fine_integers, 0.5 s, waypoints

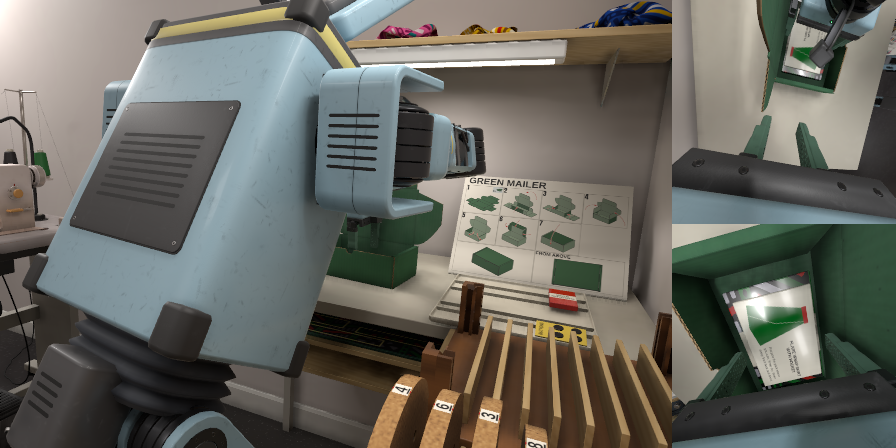R 534 52 67, 7 0 -100, 100 5 7, 110. L 563 241 228, 0 -20 -98, -100 -5 1, 35. Base. Camera -471 -528 335, 82 55 -17, 56 -83 5
53388,5182,6658,21267,22393,744,10953,56338,24085,22802,21630,-20643,2056,3540,0,0,0

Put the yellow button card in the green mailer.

50442,-3872,11019,21248,22379,672,10429,56335,24077,22805,21687,-20625,2073,3541,25,-44,3
